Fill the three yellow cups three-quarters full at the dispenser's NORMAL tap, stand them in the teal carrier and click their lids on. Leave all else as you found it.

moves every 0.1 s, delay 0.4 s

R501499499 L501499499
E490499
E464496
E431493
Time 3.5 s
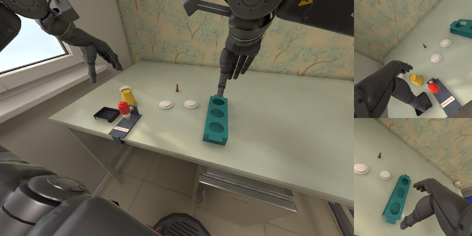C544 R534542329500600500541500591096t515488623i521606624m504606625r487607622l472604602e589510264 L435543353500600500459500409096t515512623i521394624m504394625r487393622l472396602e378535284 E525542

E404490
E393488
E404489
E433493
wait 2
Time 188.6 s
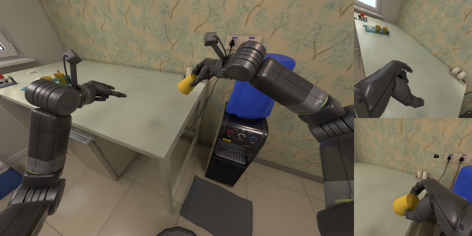C540 R517547369443574535521472594044t516515624i523574625m506574625r490541561l479540556e610554300 L437558360557550565575500434057t515502624i515404625m506456574r490460566l478461560e405600276 E492538

B480431492
B481433492
B481436493
B482437493
B483439493
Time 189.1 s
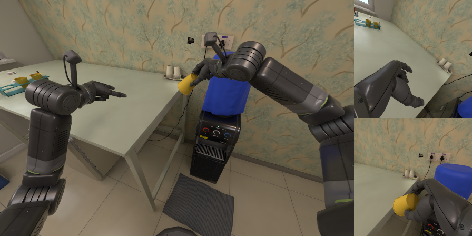C540 R517548369443574535521472594044t516515624i523574625m506574625r490541561l479540556e610554300 L437558360557550565575500434057t515502624i515404625m506456574r490460566l478461560e405600276 E492538

B484442493
B485447494
B485449495
B487453495
Rt499503500i500498500 B488458495
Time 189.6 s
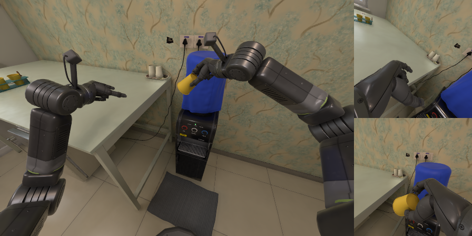C540 R517547369443574535521472594044t516515624i523574625m506574625r490541561l479540556e608554301 L436558360557550565575500434057t515502624i515404625m506456574r490460566l478461560e404600276 E492538

B490463495
B491467496
B492471497
B493476498
B495482498
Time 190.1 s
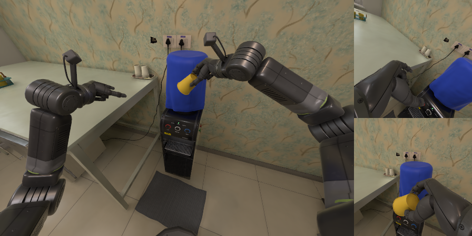C540 R517548369443574535521472594044t515515624i524574625m506574625r490541561l479540556e607554301 L436558360557550565575501434057t515502624i515404625m506456574r490460566l478461560e402600276 E492538

B496487498
B498492499
hold
hold
hold
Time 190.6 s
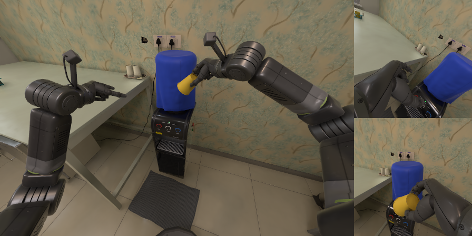C540 R516547369443574535521472594044t515515624i524574626m506574625r490541561l479540556e605554301 L436558360557550565575501434057t515502624i515404625m506456574r490460566l478461560e401600276 E492538

R500500498 L500500499
R501504498e498513503 L501504498e505508502
R501510499e495523506 L501510499e508516504
R499517500e494531508 L500516500e509523506
R499520500e495533507 L500520500e508526507
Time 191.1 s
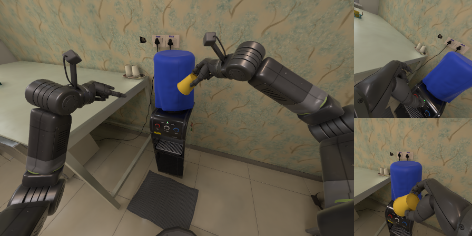C540 R517548369443574535521472594044t515515624i524574626m506574625r490541561l479540556e606554301 L436558360557550565575500434057t515502624i515404625m506456574r490460566l478461560e401600276 E492538

R499524499e495537508 L500524499e507530506
R499528499500500500500e495539507 L500528499e507533504
R500528499e496538507 L499528499500500500500e507532503
R500526499e497534506 L500526499e505529504
R500522499500500500500e497530507 L500523499e504526506
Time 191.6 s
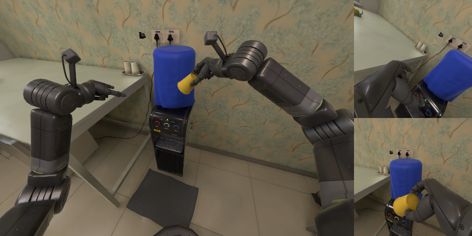C541 R517548368443574535521472594044t515515624i524574626m506574625r490541561l479540556e604558302 L437558358557550565575500434057t515502624i515404625m506456574r490460566l478461560e404602276 E492538

R499522499e496530508 L500522499e504527507
R499523500e496531508 L499523500e504527508
R499523500t501504500e496531509 L500522500500500500500e503526509
R500522500e497530509 L500522500e503526509
R500523499e497531509 L500523499e503527509
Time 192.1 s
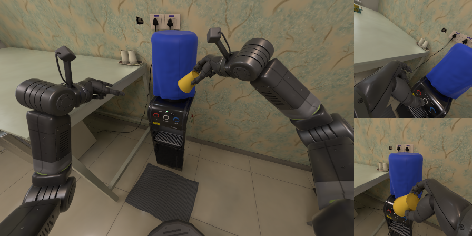C543 R518548362443574535521472594044t515515624i524574626m506574625r490541561l479540556e603565300 L437559353557550565575500434057t515502624i515404625m506456574r490460566l478461560e408606273 E492538

R500524499499500500500e497532509 L499524499500500500500e503529509
R499522499e496531510 L499522499e502527510
R499521499e496530510 L500522499e503526510
R500520499e496529510 L500521499e502525511
R500521499e496530511 L500521499e503526512
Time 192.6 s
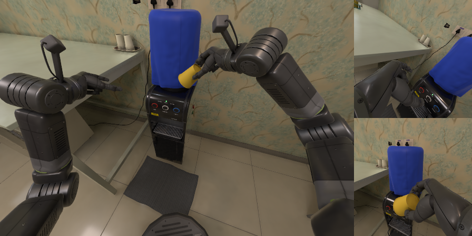C546 R519547356443574535521472594044t515515624i524574626m506574625r490541561l479540556e602567298 L439557347557551564575500434057t515502624i515404625m506456574r490460566l478461560e411606271 E492538

R499522499e496531511 L500522499e503527512
R499523499e495531512 L500522499e503527512
R500522498e495531512 L500522499e503527513
R500521498e495531513 L500521498e503526515
R500520498e494530514 L500521498e503526516
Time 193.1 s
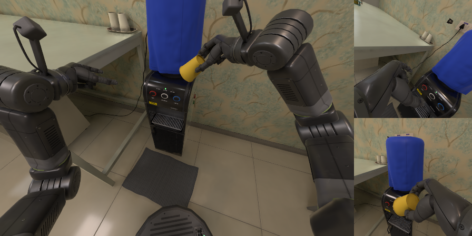C550 R520543348443575534521473594044t515515624i524574626m506574625r490541561l479540556e602567295 L440554339557551564575500434057t515502624i515404625m506456574r490460566l478461560e413604268 E492538

R500520498e493531515 L500520498e503525517
R500518498e492530516 L500519498e504524519
R500515498501500500500e491528517 L500515498e504521522
R500510497e490523517 L500510497e505516522
R499505497501500500500e490516513 L500504497501500500500e506510517
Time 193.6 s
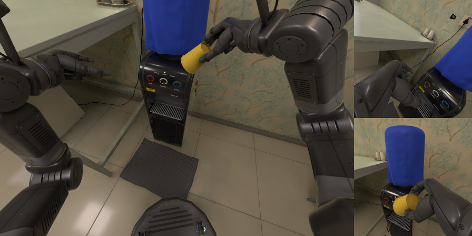C555 R522538338443575534521473594044t515515624i524574626m506574625r490541561l479540556e601566291 L441549329557551564575500433057t515502624i515404625m506456574r490460566l478461560e416601266 E492538

R500499496e493508507 L500499497e505504508
R500498496 L500498497e503502501
hold
hold
hold
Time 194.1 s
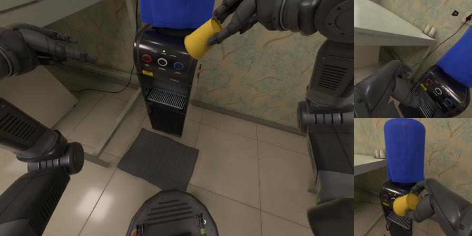C559 R523530328443574535521472594044t515515624i524574626m506574625r490541561l479540556e598560289 L443540319558550564574500433057t515502624i515404625m506456574r490460566l478461560e420593266 E492538

hold
R497503500500500503500 L502502501498500496500e497501498
R494506501500500507500 L506505501496499492500e495501498
R490511502500500511500 L509508503493498487500e498502499
R487514503501501514500 L512510504492498484500e500502499
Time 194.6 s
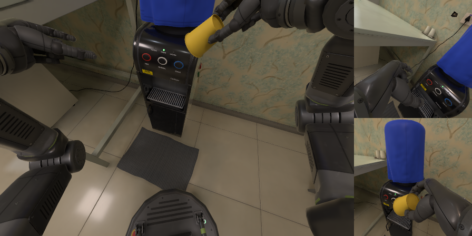C559 R523530328443574535521472594044t515515624i524574626m506574625r490541561l479540556e597561289 L443540319558550564574500433057t515502624i515404625m506456574r490460566l478461560e420593266 E492538

R485517504501501516500 L513510504491498482500e500502498
R484518504500501517500 L513511504491498482500e500503497
R484517504500500517500 L513511504490498482500e503504498
R485517503500500517500 L514511504490498482500e502505497
R485517503501501517500 L514511504490498481500e498505496
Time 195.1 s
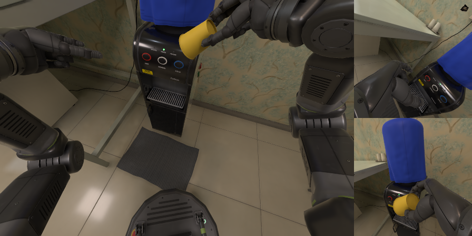C559 R519534329432564536526475593044t515515624i524574626m506574625r490541561l479540556e596571287 L447543321565544561574480436057t515502624i515404625m506456574r490460566l478461560e419593265 E492538

R484517503501501517500 L514511504491498482500e494505494
R483517504500501517500 L513511503491498482500e492505493
R484517504500500517500 L513511503491498482500e491504492
R484518504500501517500 L514511503490498481500e491505492
R484518504500501517500 L514512504490499482500e491505492
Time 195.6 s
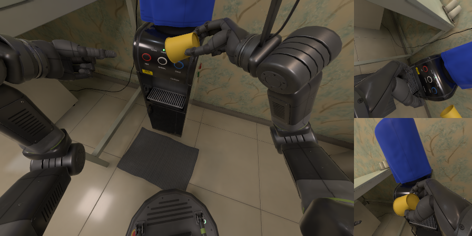C559 R511542331417542537533484593044t515515624i524574626m506574625r490541561l479540556e592588280 L455548323575532558565448444057t515502624i515404625m506456574r490460566l478461560e419595264 E492538

R483518503500501517500 L514511504491499482500e490504491
R484517503500501517500 L514511504491498482500e497508492
R484517503501501517500 L514511503491498482500
R484517504501501517500 L515511503490498482500
R484517503500500516500 L515510503491498482500
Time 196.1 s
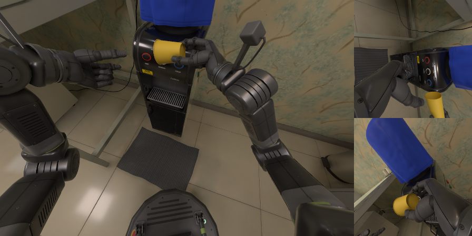C559 R502550334409516538537495593044t515515624i524574626m506574625r490541561l479540556e583605270 L462554325581516556546422457057t515502624i515404625m506456574r490460566l478461560e414597260 E492538

R486515503500500514500 L514509503492498483500
R489512502500501511500e481513481 L511509502493499486500e512511493
R492507501500501508500e489507488 L508506501495499490500e503506495
R496503500500500505500 L504502500497499495500
hold
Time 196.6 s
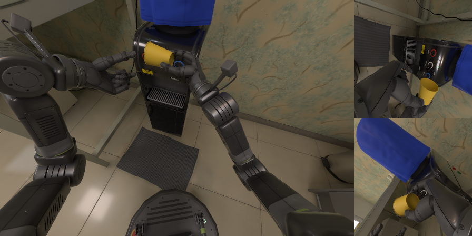C559 R494557336408490538538505592044t515515624i524574626m506574625r490541561l479540556e570618257 L469559328581500558520406471057t515502624i515404625m506456574r490460566l478461560e422603258 E492538

hold
R500499499
hold
R500499499 L502499504t500498500i500503500e497497502
L506497513500501500500t500495501i500505501m500500498r500499498l500500498e497493506
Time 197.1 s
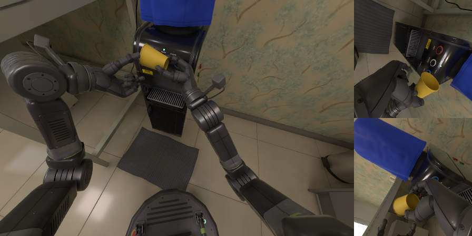C559 R492560336410481539538509592044t515515624i524574626m506574625r490541561l479540556e567620254 L472561328580494560509403478057t515502624i515404625m506456574r490460566l478461560e423605256 E492538

L510496520t500498500i500502500m499500500r500499500l501500500e497489510
L512495522500501499500t500496500i500504500m500500499r500500499l501500499e499488512
L511496521t500500499i500500499m500500501r500500501l500500501
L509496518
L506496512t500501500i500498500r500500501
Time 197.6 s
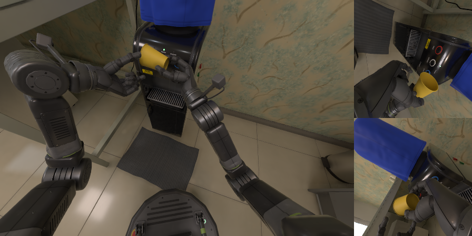C559 R491560336410481539538509592044t515515624i524574626m506574625r490541561l479540556e567620254 L473560332580494559509403478053t515499625i515408626m506456573r490460565l478461559e422602259 E492538

hold
hold
hold
hold
Lt500497500i500504500
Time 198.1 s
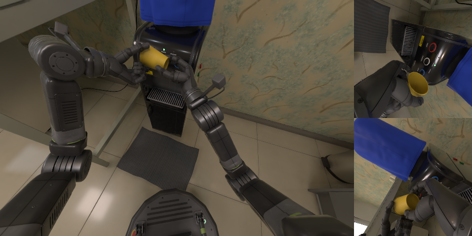C559 R492560336410481539538509592044t515515624i524574626m506574625r490541561l479540556e567620254 L477559341581493558508403478052t515499624i515408625m506456574r490460566l478461560e424599263 E492538

Lt500495500i500506500
hold
Lt500495500i500506500
Lt500495500i500506500
hold
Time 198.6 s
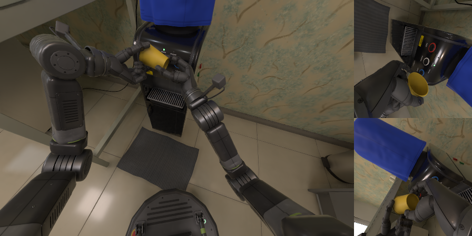C559 R492560336410481539538509592044t516515624i524574626m506574625r490541561l479540556e567620254 L477559341581493559508403478050t515498624i515409625m506456574r490460566l478461560e424599263 E492538

Lt499500500i500505500
Lt500497500i500504500m500500499r500500499l501500499
Lt500496500m500500497r500500497l501500498
Lt501494500i500503500l501500497
Li500504500m500500497r500500497
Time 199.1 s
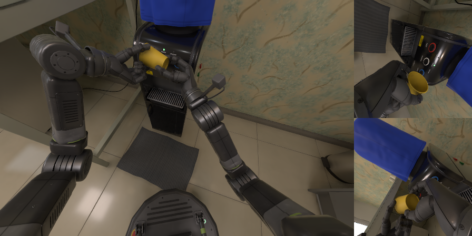C559 R492560336410481539538509592044t515515624i524574626m506574625r490541561l479540556e567620254 L477559341581493559508403478041t515492624i515417625m506456574r490460566l478461560e424599263 E492538

Lm500500497r500500497l500500498
Lr500499498l500499498
Lr500499498
hold
hold
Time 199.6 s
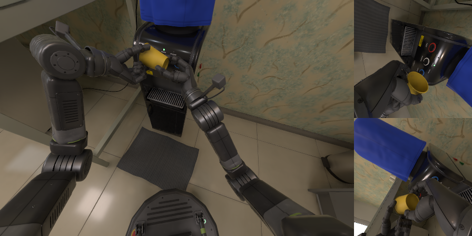C559 R492560336410481539538509592044t515515624i524574626m506574625r490541561l479540556e567620254 L477559341581493559508403478039t515491624i515418625m506456571r490460563l479461557e424599263 E492538

L501498500
hold
hold
Lt500495500i500505500m500500499
hold
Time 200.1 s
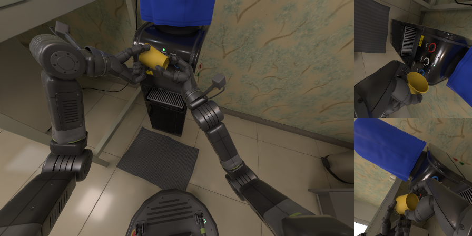C559 R492560336410481539538509592045t516515624i524574626m506574625r490541561l479540556e567620254 L477559341581493559508403478039t515491624i515418625m506456569r490459561l479459555e424599263 E492538

hold
Rt500502500i500499500m500499500
Rt500501500i500499500m500499500
Rt500499500i500501500m500501500
Rt500498500i500502500m500502500
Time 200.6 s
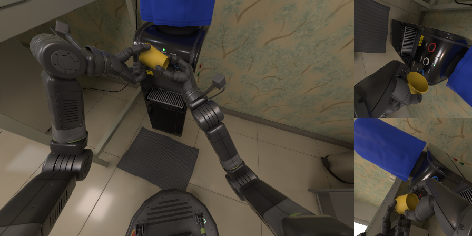C559 R492560336410481539538509592045t516515624i524575626m506574625r490541561l479540556e567620254 L477559341581493559508403478038t515490624i515419625m506456568r490459561l479459555e424598263 E492538

Rt500498500i500503500m500503500
Rt500497500i500503500m500503500
Rt500493500i500509500m500510500r500500502l500500501
Rt500490500i500512500m500512500r500499503l500500502
Rt500494500
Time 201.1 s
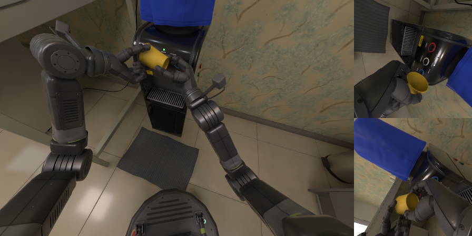C559 R492560336410481539538509592048t516513624i524577626m506576625r490541561l479540556e567620254 L477559341581493559508403478037t515490624i515419625m506456568r490459561l479459555e424598263 E492538

Rl500500502
Rr500500502
hold
R505500497l500500501
R514501493
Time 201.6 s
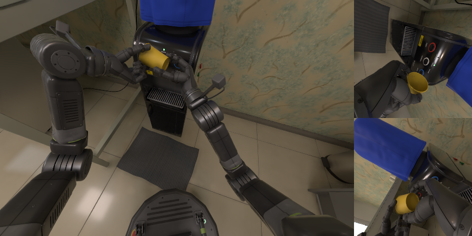C559 R492560336410481539538509592070t515504625i524589626m506588626r491540564l478540558e567620254 L478559341581493559508403478037t515490624i515420625m506456568r490459561l479459555e424598263 E492538

R524503490500500499500
R529504487501500498500
R525504491503501494500 L500502499501500502500
R512503498505503488500e523492503 L500508500503500505500
R500501504506504483500 L500516502504500508500
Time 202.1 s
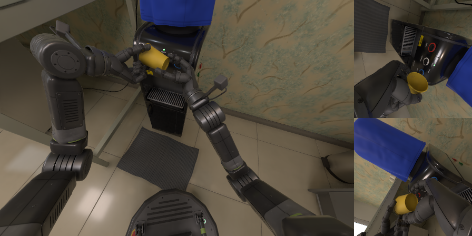C559 R495561335410481539538509592070t515504625i524590626m506589626r491540566l478540559e571621252 L478559341581493559508403478037t515490624i515420626m506456568r490459561l479459555e424598263 E492538

R493501507506504481500 L500523503506501512500
R491501508507504481500 L500527504507501514500t500495500i501505500
R490501508507504481500 L500528504507501515500
R491501508507504480500 L501530504507500516500
R491500508506503480500e503486521 L500530503508500516500
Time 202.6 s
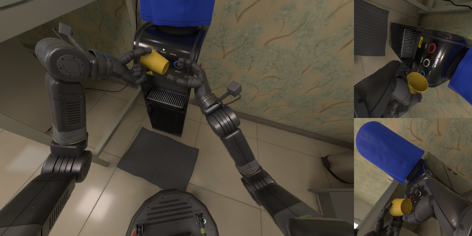C559 R502564334409495542542496591070t515504625i524590626m506589626r491540566l478540559e581617253 L478563342581497558516405474036t515489624i515420626m506456568r490459561l479459555e422600261 E492538

R491500508507503481500e502486521 L501530503508501515500
R490500507507504481500e499487520 L501529503508501515500
R490502508507504481500e497488518 L501529504507501516500
R490501508507504481500e495487518 L501529504507501516500
R490501508506504481500 L501530504507500516500
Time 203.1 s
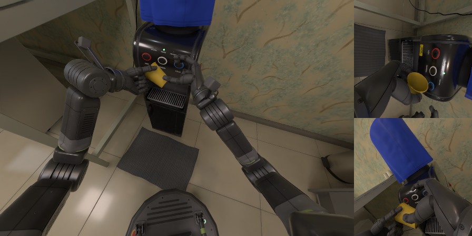C559 R497566338415519548542471586070t515504625i524590626m506589626r491540566l478540559e582611263 L478579344581512558539416462036t515489624i515421626m506456568r490459561l479459555e419604255 E492538

R490501507506504481500 L501530503508500515500
R489501507507504481500 L501529503508501516500e497505492
R489502507507504481500 L501530503508501516500e497504493
R489501508507504480500 L501529504508500515500
R490502508507504480500 L502530503507500515500
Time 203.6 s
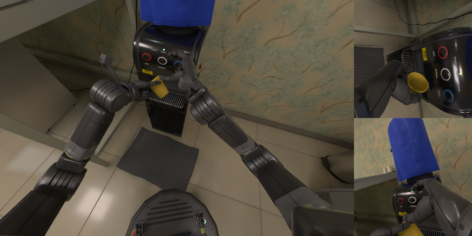C559 R493567343428539557535449579070t515504625i524590626m506589626r491540566l478540559e579606272 L478595346577526559559435452036t515489624i515421626m506456568r490459561l479459555e418607251 E492538

R490502508506504481500 L502529503507501515500
R490502507506503481500e492487514 L502530503507501516500
R489502508507503481500e492485514 L501531504508501516500
R490502508507504481500e491487513 L502529504508501515500
R489503507507504481500e488489512 L502529503508500515500
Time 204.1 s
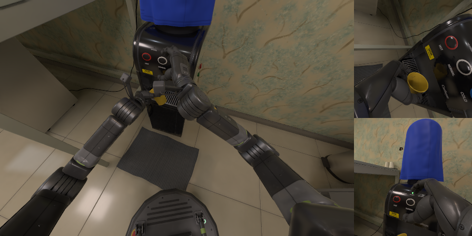C559 R489569348448553567519431569070t515504625i524590626m506589626r491541566l478540559e574600278 L478611348569538562573459444036t515489624i516421626m506456568r490459561l479459555e418610247 E492538

R489503507506504481500e488489511 L502528503507500515500
R491502506506503484500 L501523503506500512500
R493500504505502488500 L501516502505500509500
R496501502503501492500 L501511499503500506500
L500504499
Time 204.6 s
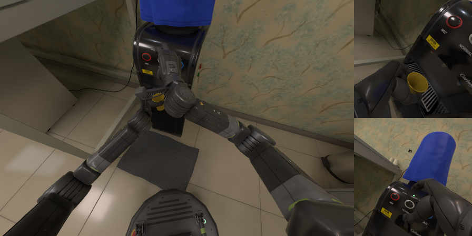C559 R484572352471558576498420560070t515504625i524590626m506589626r491541566l478540559e569594285 L479627351558547566579488440035t515489624i516421626m506456568r490459561l479459555e421614244 E492538

Lt502495500i500504499
hold
hold
hold
L500498500
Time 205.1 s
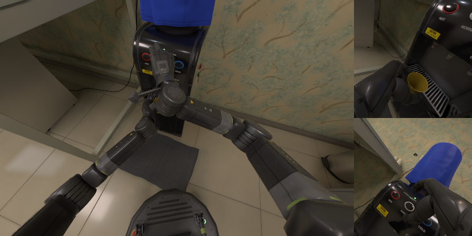C559 R482572354482557580487418556070t515504625i524590626m506589626r491540566l478540559e567592286 L479634351552550569579501439035t515489624i516421626m506456568r490459561l479459555e424615243 E492538

R501499499 Lt499496500e497497504
hold
hold
L500499500
hold
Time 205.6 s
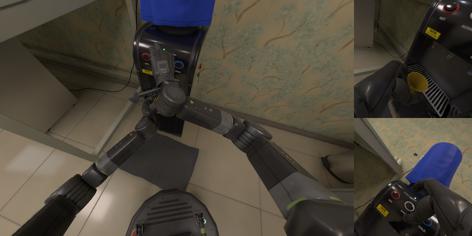C559 R482572354482557580487418556070t515504625i524590626m506589626r491541566l478540559e567592286 L479633352552550569580500439035t516489625i515421625m506456568r490459561l479459555e423615243 E492538

hold
Lm500501500
hold
hold
Lm500501499
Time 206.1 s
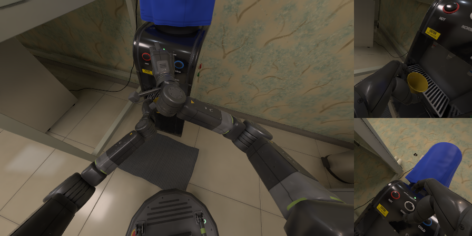C559 R482572354482557580487418556070t515504625i524590626m506589626r491541566l478540559e568592286 L479633352552550569580500439035t515489625i515421625m506456568r490459561l479459555e423614244 E492538

hold
hold
hold
hold
hold
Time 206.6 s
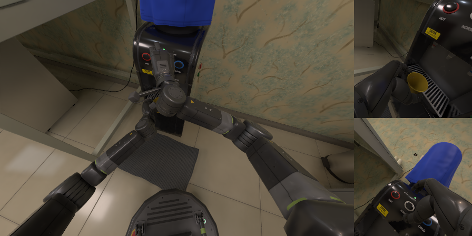C559 R482572354482557580487418556070t515504625i524590626m506589626r491540566l478540559e568592286 L479633352552550569580500439035t515489625i515421625m506458567r490459561l479459555e423614244 E492538

Rt504502501i500503499m500501500
Rt531520499i501517496m500510500r499499507l501499502
Rt552545487i502533488m500528499r498508534l500498514
Rt551568468i502542479m499549488r494549554l492521540
Rt520577454i501533479m498551478r493594533l482564537
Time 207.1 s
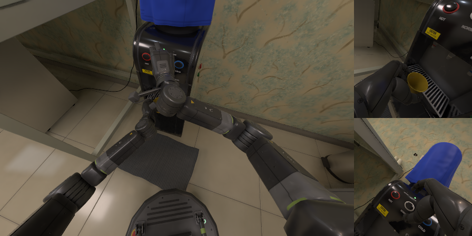C559 R482572354482557580487418556070t515504625i524590626m506589626r491541566l478540559e568592286 L479633352552550569580500439034t515489625i515421625m506458567r490459561l479459555e423614244 E492538

Rt491562459m498536478r494597498l482579514
Ri500509491m499515488l486560491
Rt491510493i499501500m500502498l495524487
Rt496494506i494479517m499477516r500496503l499504497
Rt494479513i491446529m499431519r502456521l502484509
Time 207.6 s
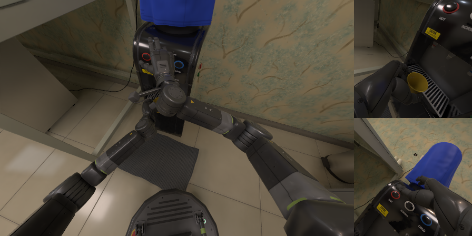C559 R482572354482557580487418556044t575580589i526635605m505643612r484605621l467575605e568592286 L479633352552550569580500439034t515489625i515421625m506458567r490459561l479459555e423614244 E492538

Rt483466513i492420522m501401488r505411505l511442507
Rt471456503i497429508m502418459r507409467l517425480
Rt470461494m503459455r506440450l514442463
Rt478473494i501485497r503481463l510477462
Rt489487496m500497492l504497484
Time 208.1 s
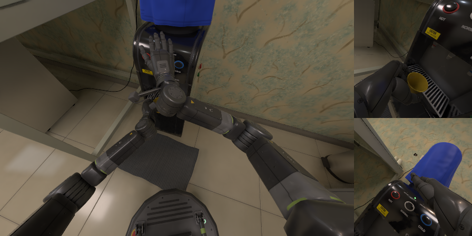C559 R482572354482557580487418556002t555590585i519608623m503606625r484618616l461608597e568592286 L479633352552550569580500439034t515489625i515421625m506458567r490459561l479459555e423614244 E492538

Rt496498497i500497499m500500495r500500494l501500494
R501499501t499499498r500500495l500500497 L502498505
R502501504t499499498 L505498515
R503502508500501500500 L509498526
R504504511t499500499 L511499533
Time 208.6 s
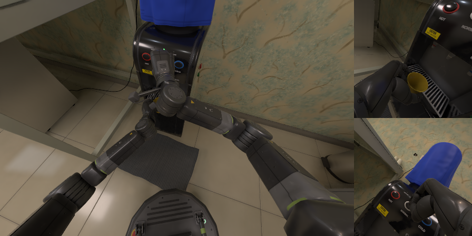C559 R482572354482557580487418556000t523545582i517549625m506543578r490540571l478538563e568592286 L479633352552550569580500439034t515489625i515421625m506458567r490459561l479459555e423614244 E492538

R504504512 L512499536
R505504513 L513498538e526482530
R505504513 L513498539e528478531
R504503512 L512498538
R503502509 L511498533
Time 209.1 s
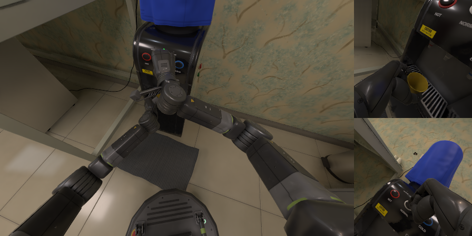C559 R483574357483557580488418556000t522544580i517547624m506544575r490540566l478538560e568592286 L482633361553550569579500439034t515489625i515421625m506458567r490459561l479459555e429612250 E492538

R502502506 L510498526500501500500e525474524
R501501503 L506498517e515478518
R500500501 L502497508500500500500
hold
hold
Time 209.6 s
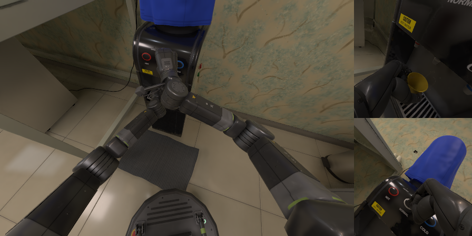C559 R485576364483557580488418556000t522544580i517547624m506544575r490540566l478538560e569592286 L488633381553550569579500439034t515489625i515421625m506458567r490459561l479459555e445600266 E492538

L499499499
L499499499
hold
hold
hold
